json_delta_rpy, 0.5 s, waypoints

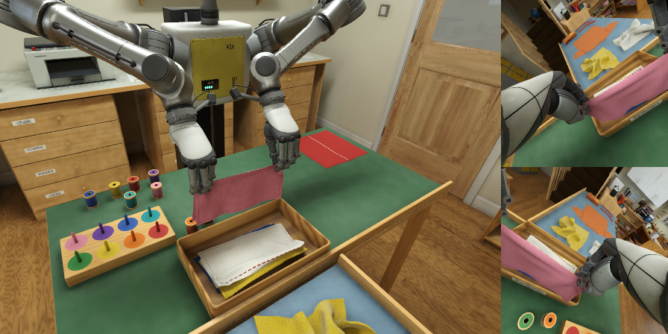R 614 -301 965, 0 -1 -100, 100 -5 0, 0, tips 17 41 133, 25 52 135, 7 52 136, -11 51 131. L 612 -94 966, 0 0 -100, -100 6 0, 0, tips 20 -55 130, 25 -69 135, 7 -64 135, -11 -63 131. Base. Camera 1099 -503 1360, -69 47 -55, 54 84 4

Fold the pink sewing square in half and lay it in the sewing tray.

{"right": {"position": {"x": 17.1, "y": -17.5, "z": -32.7}, "rotation": {"roll": 0.1, "pitch": 0.1, "yaw": 2.6}, "thumb": {"thumb_x": 5.0, "thumb_y": 36.8, "thumb_z": -19.0}, "index": {"index_x": -7.2, "index_y": -22.1, "index_z": -12.1}, "middle": {"middle_x": -2.6, "middle_y": -13.2, "middle_z": -7.7}, "ring": {"ring_x": 0.0, "ring_y": -0.1, "ring_z": 0.0}}, "left": {"position": {"x": 6.9, "y": -16.8, "z": -33.3}, "rotation": {"roll": 0.4, "pitch": -0.1, "yaw": 3.1}, "thumb": {"thumb_x": 2.9, "thumb_y": -25.5, "thumb_z": -16.2}, "index": {"index_x": -2.3, "index_y": 19.7, "index_z": -7.5}, "middle": {"middle_x": -0.9, "middle_y": 12.2, "middle_z": -5.5}}, "base": {"forward": 0.0, "left": -0.1, "turn_left": 0.0}}
